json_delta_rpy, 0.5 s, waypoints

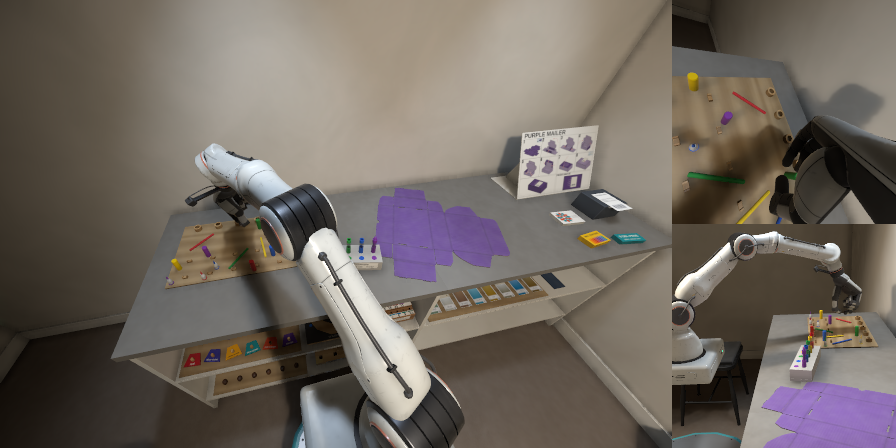R 737 317 898, -15 -29 -94, 84 47 -28, 6, tips 25 46 154, 25 87 156, 9 62 106, -14 57 94, -30 55 84. Base. Camera 22 138 1519, 70 -17 -69, -24 -97 0

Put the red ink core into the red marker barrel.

{"arm": {"position": {"x": 66.4, "y": 142.8, "z": -33.1}, "rotation": {"roll": 16.8, "pitch": -9.0, "yaw": 10.3}, "thumb": {"thumb_x": 0.6, "thumb_y": 0.5, "thumb_z": -0.1}, "index": {"index_x": 0.0, "index_y": -0.3, "index_z": -0.1}, "middle": {"middle_x": -0.2, "middle_y": -0.1, "middle_z": -0.3}, "ring": {"ring_x": -0.1, "ring_y": 0.4, "ring_z": 0.0}, "little": {"little_x": 0.2, "little_y": 0.0, "little_z": -0.3}}, "base": {"forward": -0.1, "left": 0.1, "turn_left": 0.0}}
